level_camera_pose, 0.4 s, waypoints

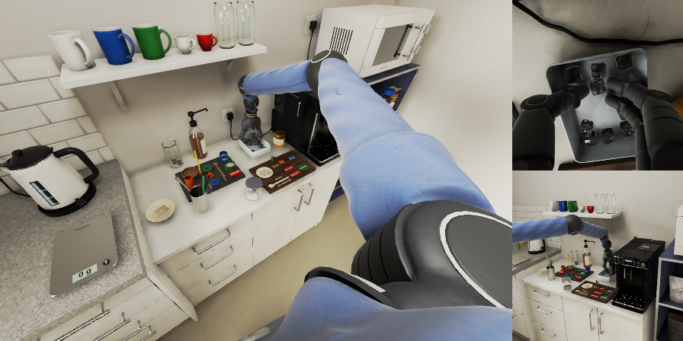R -32 712 987, -3 100 8, 94 0 33, 25, tips 0 -24 176, 15 23 178, -15 23 178. Base. Head -34 44. Camera 744, 0 69 72, 100 0 0
R492678497497600508594500533025t500500500i500500500m500500500 B500500500 E500500

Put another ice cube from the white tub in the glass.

R492679497497600508594500533021t500503500i500497500m500495500
